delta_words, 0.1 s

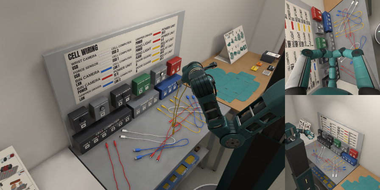R 209 507 775, -1 71 71, -8 70 -71, 0, tips 0 -7 137, 7 4 138, -7 4 137. Base. Camera 976, 1 61 79, 100 -1 0

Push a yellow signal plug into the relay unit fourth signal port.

R right 0 open 5t500514488i482489483m518490484 B500500500
